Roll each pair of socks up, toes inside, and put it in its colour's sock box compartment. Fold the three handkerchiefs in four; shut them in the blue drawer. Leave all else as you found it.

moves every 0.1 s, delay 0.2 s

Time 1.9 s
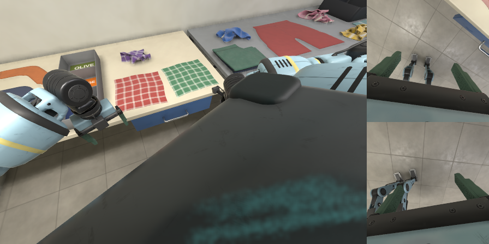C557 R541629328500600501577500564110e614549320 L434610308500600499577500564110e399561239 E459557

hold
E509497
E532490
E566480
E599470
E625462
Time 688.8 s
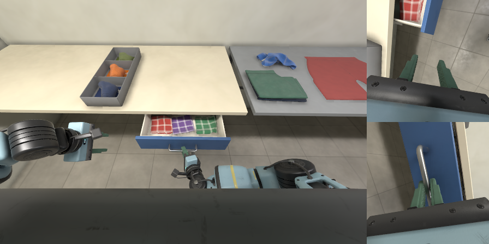C554 R500661327470533590501406535012e582604272 L427614307514589542499543410043e356556241 E500554

R500501532
R499501531
R499501530
R499501529
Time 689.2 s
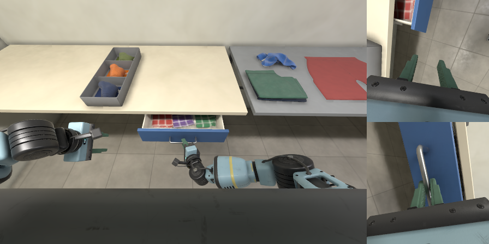C554 R500661339470533590501406534012e580602275 L427614308514589542499543410043e356556241 E500554

R499501528
R499501525
R499501522
R499501520
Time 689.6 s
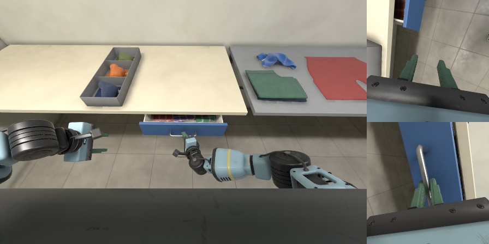C554 R500661348470533590501406534012e577600277 L427614307514589542499543410043e355556241 E500554

R499501517
R499501514
R499501511
hold
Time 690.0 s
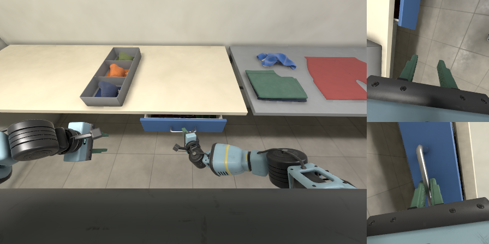C554 R501661354470533590501406534012e575600278 L427614307514589542499543410043e356555241 E500554

hold
hold
R499501506
R499501508
R499502510
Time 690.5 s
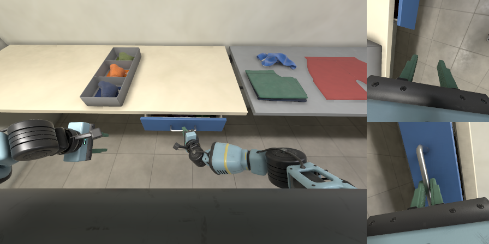C554 R501661355470533590500406534012e575600279 L427614307514589542499543410043e356555241 E500554

R499502510
R499502510
R499502510
R499502511
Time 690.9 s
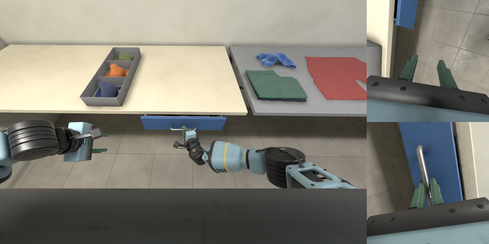C554 R501661357470533590500406534012e574599279 L427614308514589542499543410043e356555241 E500554

R499502510
R499502510
R499502510
R499502511
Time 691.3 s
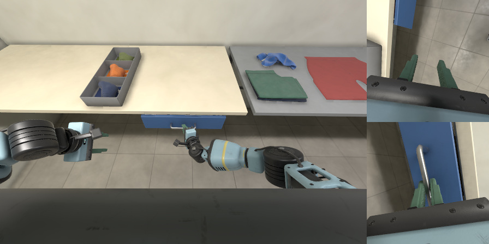C554 R501661359470532590501406534012e573599279 L427614307514589542499543410043e356555241 E500554

R499502510
R499502510
R499502509
R499502509
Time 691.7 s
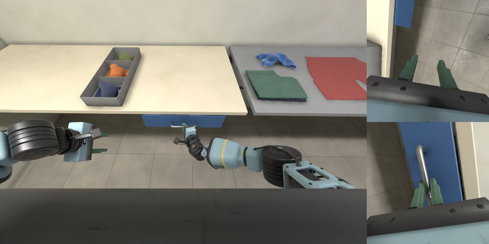C554 R501661362470532590501406534012e571599280 L427614307514589542499543410043e356555241 E500554

R499502509
R499502509
R499502510
R500501501500500500500
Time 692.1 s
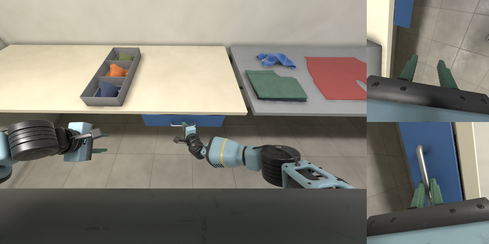C554 R501661364470533590500406534012e570599281 L427614308514589542499543410043e355556242 E500554

R499501501
hold
hold
hold
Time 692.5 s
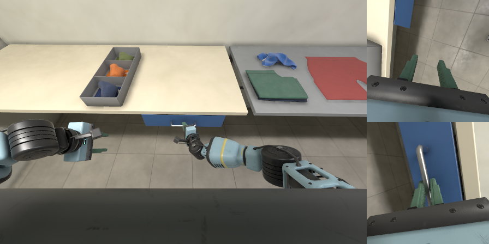C554 R501661363470533590500406534012e571599280 L427614307515589542499543410043e356555241 E500554

hold
R500500500
hold
hold
hold
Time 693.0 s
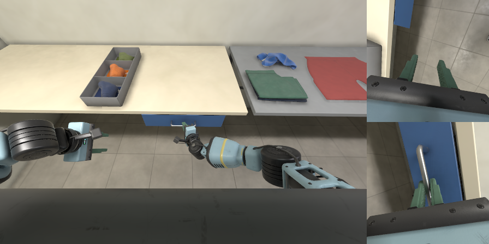C554 R501660363470532590500406534012e571599280 L427614307515589542499543410043e356555241 E500554

R500500500500500500527
hold
hold
R500501500
hold
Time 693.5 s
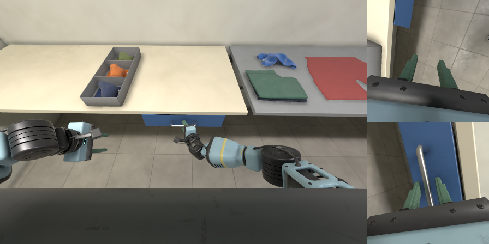C554 R501660363470532590500406534039e571599280 L427614307515589542499543410043e356555241 E500554

hold
R500500500
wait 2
R502498495500500500503
R504496488500501500509
R506493480
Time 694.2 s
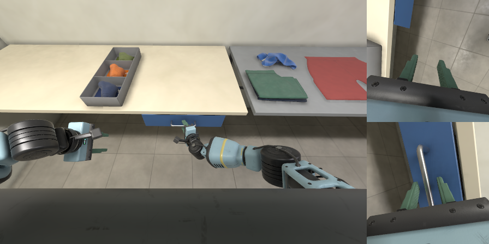C554 R501661363470532590500406534039e571599280 L427614307515589542499543410043e356555241 E500554

R509491474500500500508
R511490472498500500500
R512490472496501500510e526494497
R514490473495501500500e525492498
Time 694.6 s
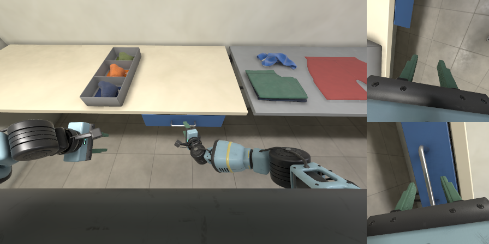C554 R504657353471533590501406535056e582599277 L427614307515589542499543410043e356555241 E500554

R516490474494501499510
R517490475494502499500
R517489477494502499503
R518488479493501499500
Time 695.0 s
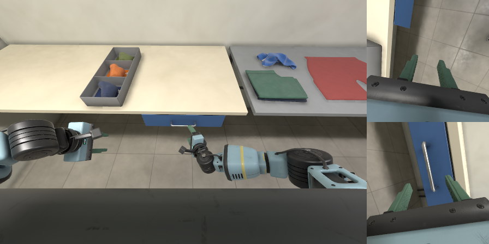C554 R510653342473540587501409542076e593595275 L427614307515589542499543410043e356555241 E500554

R518486482494501499503
R519485483494502499500e522486498
R520484484494502499500e522484498
R521482486494502499500e522483497
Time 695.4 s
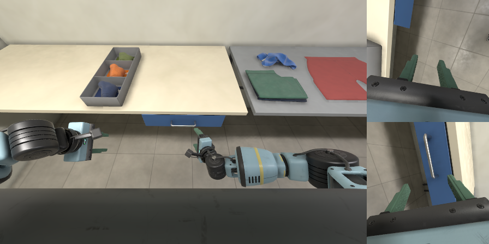C554 R518648332475549584501414551082e603590273 L427614307515589542499543410043e356555241 E500554

R522482487493502499505e522482496
R523480488493502499500
R522480490494502499500
R519483493495501499500
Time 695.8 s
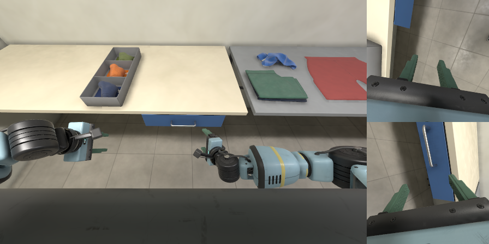C554 R527640326478557579501419559087e612583272 L427614307515589542499543410043e356555241 E500554

R514488495497501499500
R507493498
R502498500499500500500
hold
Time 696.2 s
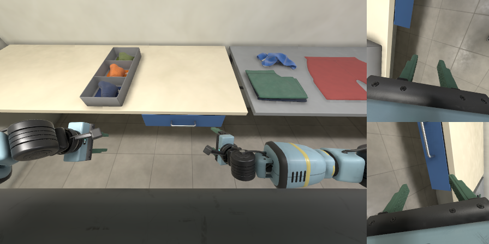C554 R534634323480562576501423564087e618578270 L427614307515589542499543410043e356555241 E500554

hold
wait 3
R499501500
hold
hold
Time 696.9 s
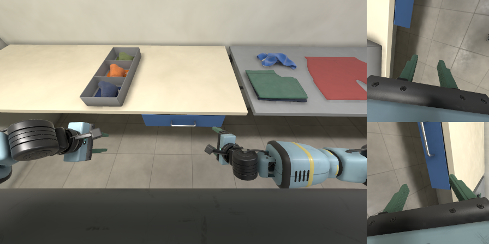C554 R534633323480563575501423564087e618577269 L427614307515589542499543410043e356555241 E500554

hold
hold
hold
hold
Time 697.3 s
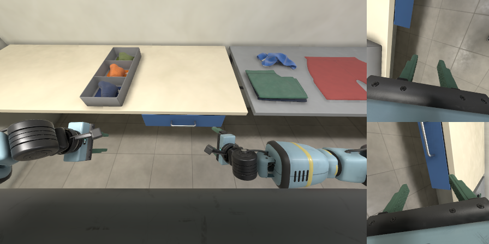C554 R534633323480563575501423564087e618577270 L427614307515589542499543410043e356555241 E500554

hold
hold
hold
hold
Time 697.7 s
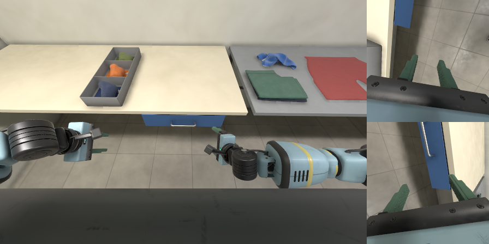C554 R534633323480563575501423564087e618577270 L427614307515589542499543410043e356555241 E500554

done
